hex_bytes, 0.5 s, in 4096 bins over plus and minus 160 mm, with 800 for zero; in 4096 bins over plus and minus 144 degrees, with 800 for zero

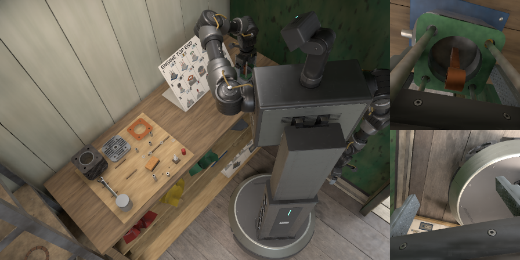R 619 1794 759, 0 100 0, -24 0 -97, 110. L 146 1349 1188, 1 100 0, 71 -1 70, 107. Base. Camera 2332, -8 85 52, 100 9 0

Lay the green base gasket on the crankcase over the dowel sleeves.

80080080080080080000080180185C8008008000DF800800800
